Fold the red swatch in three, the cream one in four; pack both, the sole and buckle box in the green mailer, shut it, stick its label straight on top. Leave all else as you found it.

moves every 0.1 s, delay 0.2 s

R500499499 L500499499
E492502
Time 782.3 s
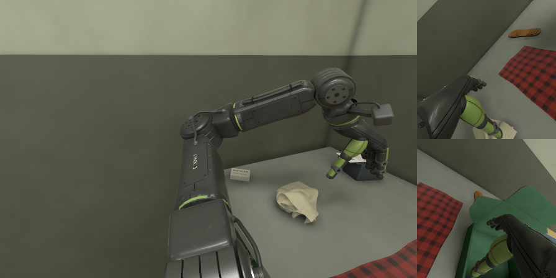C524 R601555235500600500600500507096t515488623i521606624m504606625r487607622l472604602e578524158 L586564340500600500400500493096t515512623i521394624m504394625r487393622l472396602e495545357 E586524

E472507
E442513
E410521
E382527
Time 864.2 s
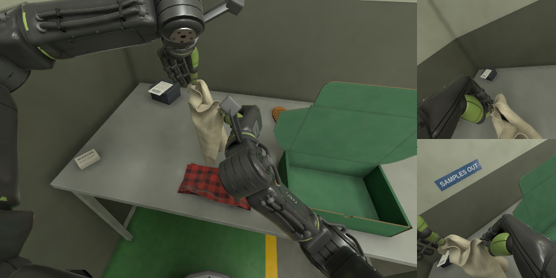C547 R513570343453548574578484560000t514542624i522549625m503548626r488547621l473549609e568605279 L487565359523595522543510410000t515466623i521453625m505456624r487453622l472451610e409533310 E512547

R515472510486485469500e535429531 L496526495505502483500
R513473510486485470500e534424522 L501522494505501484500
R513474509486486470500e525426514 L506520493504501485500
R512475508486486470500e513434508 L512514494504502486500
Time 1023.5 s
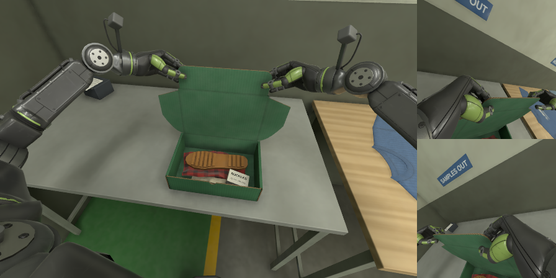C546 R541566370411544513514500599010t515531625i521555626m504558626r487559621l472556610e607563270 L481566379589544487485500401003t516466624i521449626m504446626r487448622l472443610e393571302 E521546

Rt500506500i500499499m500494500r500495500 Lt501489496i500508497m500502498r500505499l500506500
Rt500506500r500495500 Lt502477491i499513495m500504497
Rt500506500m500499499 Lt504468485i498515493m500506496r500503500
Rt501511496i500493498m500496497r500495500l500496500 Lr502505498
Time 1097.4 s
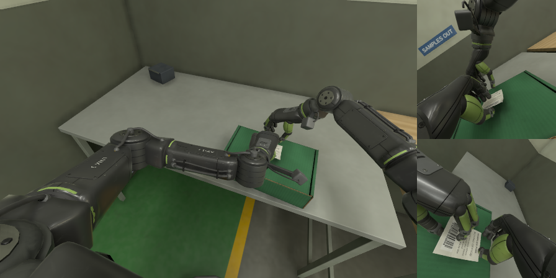C546 R560617365499600501425499567025t515527624i521567625m504566625r487568622l472569609e595570277 L550617345531588537466547419020t515471625i521437625m504437625r488436622l472434610e451587322 E521546

R499505495 L500503500496501502500e501496502
R499507494500499500500 L500504500494501504500
R499508495 L500504500494501503500
R499508497501499500500 L500503499496501502500
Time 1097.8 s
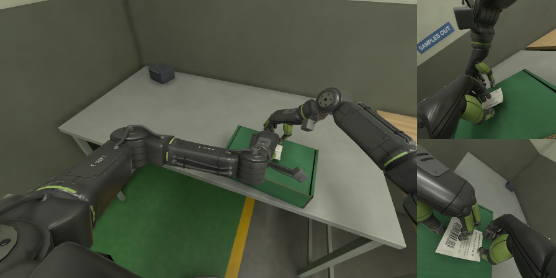C546 R559619364499600501425499566025t515527624i521567625m504566625r487568622l472569609e595572276 L550619345528591531463540416020t515471625i521437625m504437625r488436622l472434610e452585323 E521546

R499508498 L499502499498500501500
R499507499
R499505499
R499503499
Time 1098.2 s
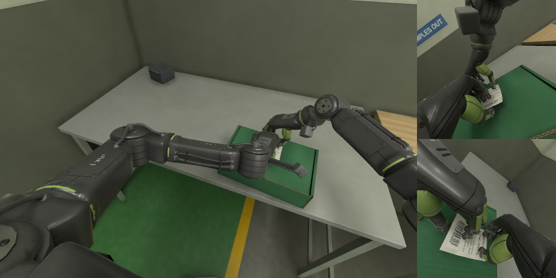C546 R559623363499600501424498565025t515527624i521567625m504566625r487568622l472569609e595574276 L551620345526593527462536415020t515471625i521437625m504437625r488436622l472434610e452585324 E521546

hold
hold
R500503499
hold
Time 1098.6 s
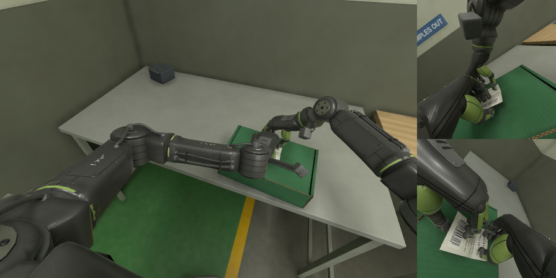C546 R559623364499600502424498565025t515527624i521567625m504566625r487568622l472569609e595574276 L551620345526593527462536415019t515471625i521437625m504437625r488436622l472434610e452585324 E521546

Lt500501499
hold
Rm499501500
Lt500499500
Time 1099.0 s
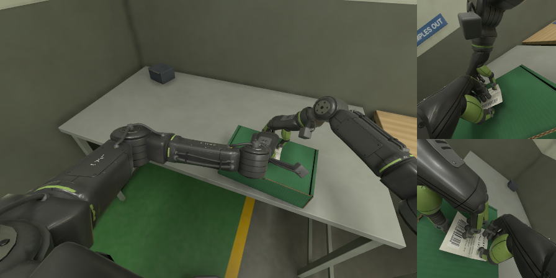C546 R559623364499600501424498565025t515527624i521567625m504566625r487568622l472569609e595574276 L551620345526593527462536415019t515471624i521437625m504437625r488436622l472434610e452585324 E521546

Lt500502501i500495500m500496500r500495500l501496499
Rt499501500 L500499500499500500500t500514501i500484500m500484500r500485500l500486500
L500499500499500501500r500485500l500486500
L500499500499500501500l500489500
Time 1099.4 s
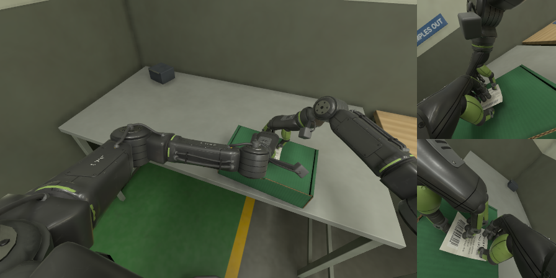C546 R559623364499600501424498565025t515527624i521567625m503567625r487568622l472569609e595574276 L551620345526593526462535414029t515475625i521431625m504431625r488431622l472429609e452585324 E521546

Rm501500500 L500499500498500501500
L500499501497500501500
L500499501497500501500
L500499501497500502500
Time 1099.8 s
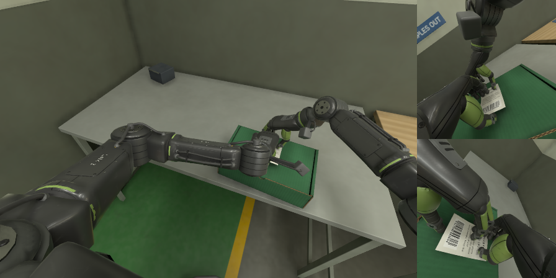C546 R559623364499600501424498565025t515527624i521567625m504567625r487568622l472569609e595574276 L551620345525594524462533414049t515485625i521421625m504421625r487421622l472418609e453584324 E521546

L500499501497500502500
L500499500497500501500
L500499500497500501500
L500499501498500501500
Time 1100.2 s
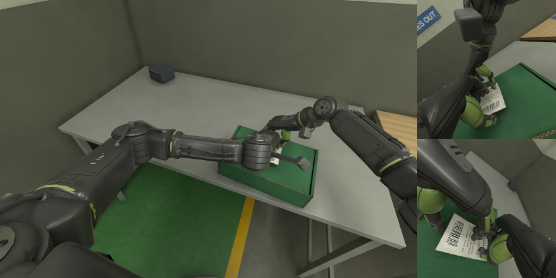C546 R559623364499600501424498565025t515527624i521567625m504567625r487568622l472569609e595574276 L551620346522596519461527412050t515486625i521421625m504421625r487420622l472418609e453583325 E521546

L501499501498500501500
L501499500498500501500
L500498500498500501500
Rt499502500
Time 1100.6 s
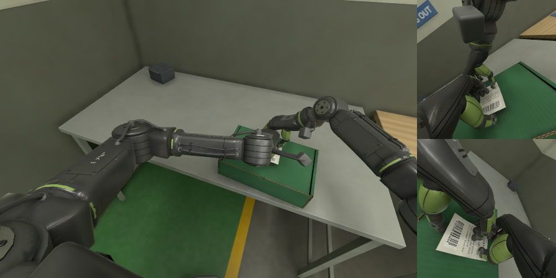C546 R559623364499600501424498565025t515527624i521567625m504567625r487568622l472569609e595574276 L551620346521596516461524411050t515486625i521421625m504421625r487420622l472418609e454582325 E521546

hold
L499500499
hold
hold
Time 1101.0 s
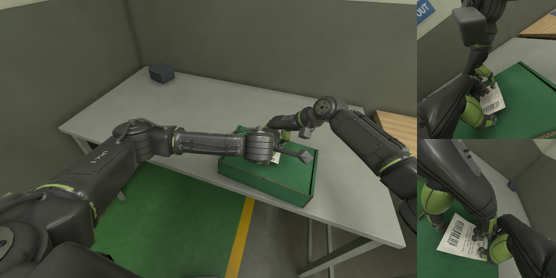C546 R559623364499600501424498565025t515527624i521567625m504567625r487568622l472569609e595574276 L551620346520597515460522411050t515486625i521421625m504421625r487420622l472418609e454582325 E521546

hold
L499499498
L498499496
L496499494
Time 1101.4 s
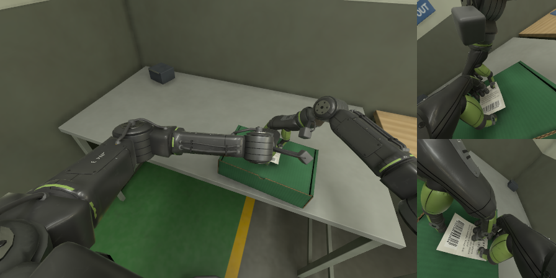C546 R559623364499600501424498565025t515527624i521567625m504567625r487568622l472569609e595574276 L551620346520597515460522411050t515486625i521421625m504421625r487420622l472418609e454582325 E521546

L496499492
L497499493
L497499495
hold
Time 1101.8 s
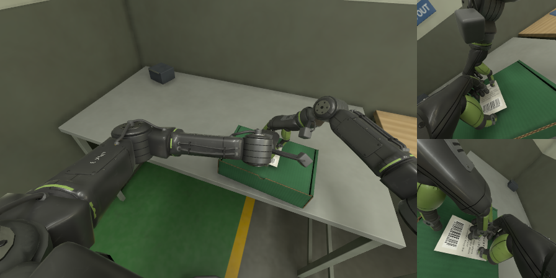C546 R559623364499600501424498565025t515527624i521567625m504567625r487568622l472569609e595574276 L550620343520597515460522411050t515486625i521421625m504421625r487420622l472418609e453583325 E521546

hold
hold
L497495498e498495502
L494491496501500499500
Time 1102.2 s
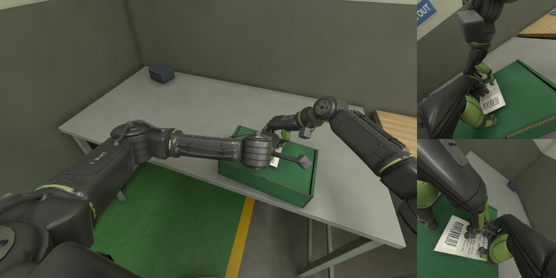C546 R559623364499600501424498565025t515527624i521567625m504567625r487568622l472569609e595574276 L549620343520597515460522411050t515486625i521421625m504421625r487420622l472418609e453583325 E521546

L489485493503500499500
L483481492504500499500t500505500i500495500m500495500r500495500l500495500
R499500498 L474478497504500500500
R499498499 L465479504504500502500e469485503
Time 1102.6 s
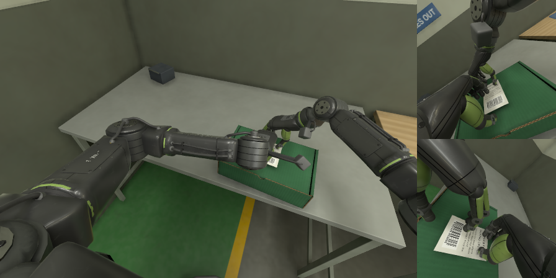C546 R559623364499600501424498565025t515527624i521567625m504567625r487568622l472569609e595574276 L545614340522596519461526412052t515487625i521420625m504420625r487419622l472417610e449581326 E521546

R499494499t499501500 L459480510504501503500
R499491499 L457481512504501504500t500506500i500494500m500495500r500494500l500496499
R500490498t500499500 L456480513504500505500m500495500l500495499
R499490496t501499500 L456480514503500505500e459481493
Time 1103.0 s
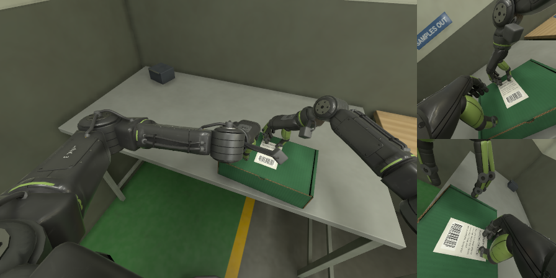C546 R559622363499600501424498565024t514528624i521567625m504567625r487568622l472569609e595574276 L528606344518595524459530414062t515491625i521415625m504415625r487414622l472412609e433575325 E521546

R496493491500501500500e508496496 L457485518501499503500e459481489
R493497484500502500500t501499500 L458488523499496502500
R491498481 L459489525497495501500
R491498481500502500500 L460490525497496501500
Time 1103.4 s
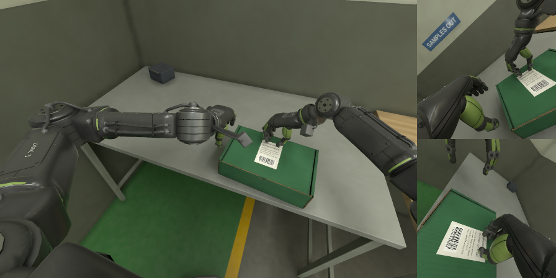C546 R558619360499600501425498566025t515527624i521567625m504567625r487568622l472569609e600572273 L508599353512596527460529413070t515496625i521411625m504411625r487410622l472408608e415567321 E521546

R493502484 L467492520498497501500
R495506489 L477494514499497501500
R498509494 L489496507
R500510497
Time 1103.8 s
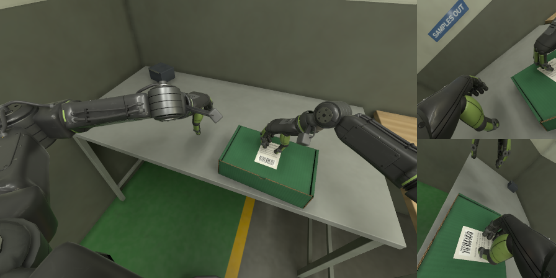C546 R554621354499600502426498567025t515527624i521567625m504567625r487568622l472569609e604573270 L493596363510597524464526410070t515496625i521411625m504411625r487410622l472408608e404563315 E521546

R501508499
R500505499
hold
R500502498
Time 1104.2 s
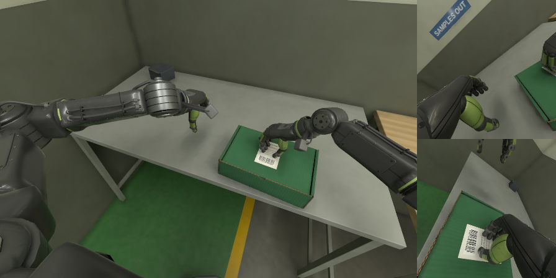C546 R554624354499600501426498567026t515526624i521567625m504567625r487568622l472569609e603575269 L493596363510597524464526410070t515496625i521411625m504411625r487410622l472408608e404563314 E521546

hold
hold
Rt500501500
hold
L501499499
hold
L501499499
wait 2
R500499499
R499496498
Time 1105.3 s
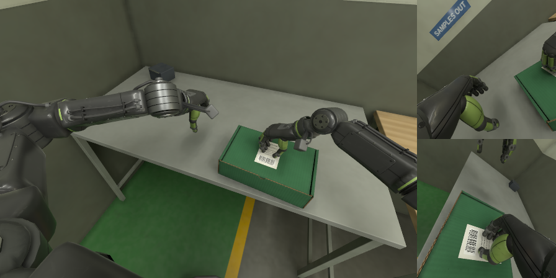C546 R554624354499600501426499567025t515527624i521567625m504567625r487568622l472569609e603575270 L493596363509597524464526410070t515496625i521411625m504411625r487410622l472408608e404563315 E521546

R498490496
R497486492
R494489485
R492495480t500499500e510497491
R492502482e508499492
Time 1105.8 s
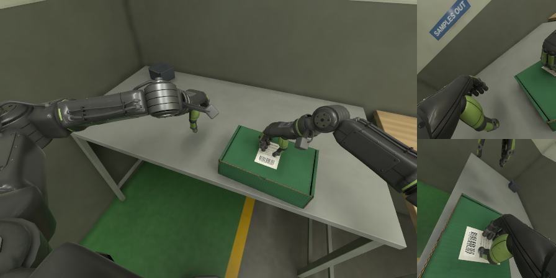C546 R552620350499600502426498567025t515527624i521567625m504567625r487568622l472569609e606574268 L493596363510597524464526410070t515496625i521411625m504411625r487410622l472408608e404563314 E521546

R495506488
R498509493
R500509498
R500508499
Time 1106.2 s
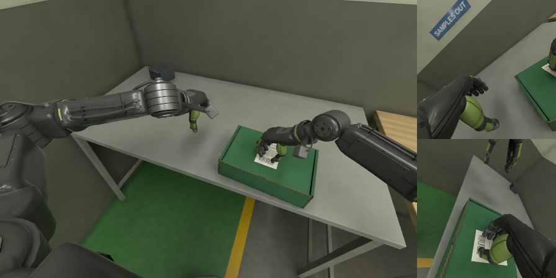C546 R550622345499600502426499567025t515527624i521567625m504567625r487568622l472569609e608574265 L493596363509597524464526410070t515496625i521411625m504411625r487410622l472408608e404563315 E521546

R500504499
R501503498t500501500
hold
hold
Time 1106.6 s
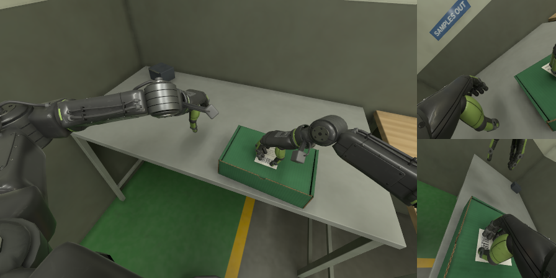C546 R550624345499600502426498567026t515526624i521567625m504567625r487568622l472569609e608575265 L493596363509597524464526410070t515496625i521411625m504411625r487410622l472408608e404563315 E521546

R500498499
R500492499
R501482499500501501500
R505474495501502501500t500493500i500506500m500506500r500506500l500506500
R516472485502506501500t500481500i500518500m500518500r501514500l500518500
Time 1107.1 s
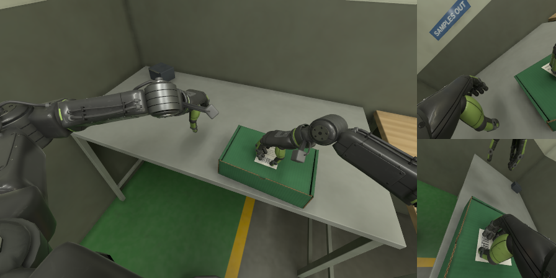C546 R550620345499600501427499568025t515527624i521567625m504567625r487568622l472569609e608574265 L493596363509597524464526410070t515496625i521411625m504411625r487410622l472408608e404563314 E521546

R528472476503512502500t500481500i500518500m500519500r501515500l500519500
R535474470504514503500i500513500r500514500e532487459
R537476468504515503500
R537476469503515503500
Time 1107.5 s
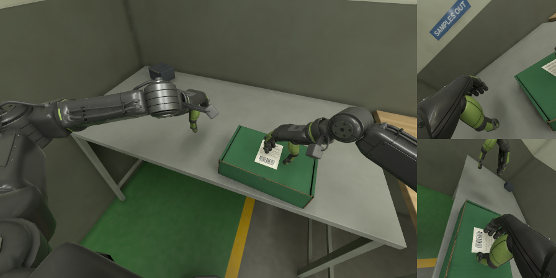C546 R558610338497600505436494576059t515510624i521584625m504584625r488582622l472588609e620569253 L493596363510597524464526410070t515496625i521411625m504411625r487410622l472408608e404563314 E521546

R535477470503515502500r500501500 L500499499
R535477470504515502500
R533478472503514502500
R525483478502510502500
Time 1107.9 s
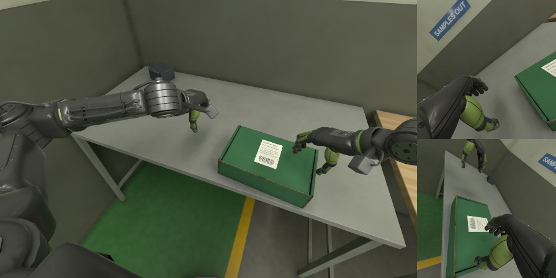C546 R574600325495599512455487589065t515507624i521587626m504587625r487587622l472589609e629564232 L493596363509597524464526410070t515496625i521411625m504411625r487410622l472408608e404563315 E521546

R516489485501506501500
R507495493501503500500
R501497498500501500500
hold
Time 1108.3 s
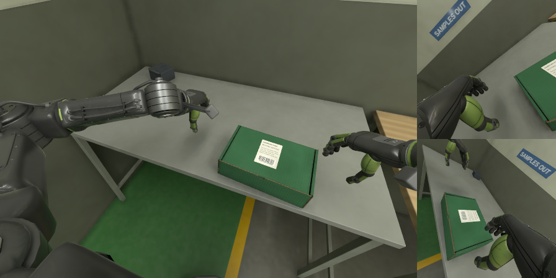C546 R584594317495598517469482593065t515507624i521587626m504587625r487587622l472589609e631561221 L493596363509597524464526410070t515496625i521411625m504411625r487410622l472408608e404563315 E521546

hold
R500500499
hold
hold
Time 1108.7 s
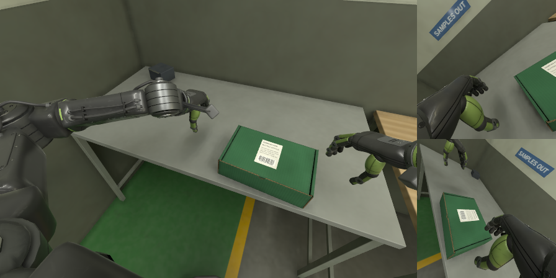C546 R584593317495599516469483593065t515507624i521587626m504587625r487587622l472589609e631561221 L493596363509597524464526410070t515496625i521411625m504411625r487410622l472408608e404563315 E521546

hold
hold
hold
hold
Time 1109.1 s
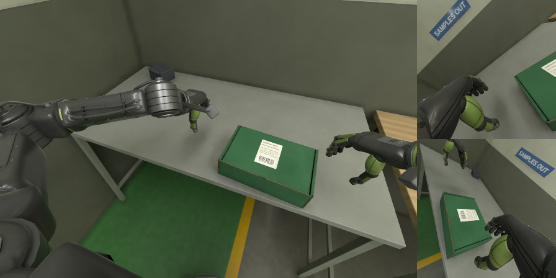C546 R584594317495599516469483593065t515507624i521587626m504587625r487587622l472589609e631561221 L493596363509597524464526410070t515496625i521411625m504411625r487410622l472408608e404563315 E521546

hold
hold
hold
hold
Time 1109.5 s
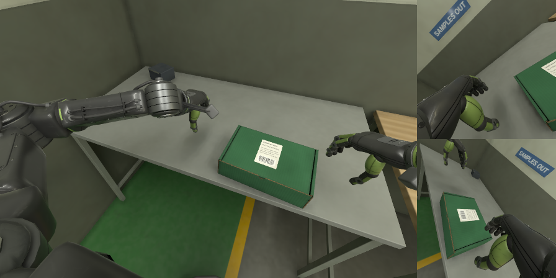C546 R584594317495599516469483593065t515507624i521587626m504587625r487587622l472589609e631561221 L493596363509597524464526410070t515496625i521411625m504411625r487410622l472408608e404563315 E521546

done
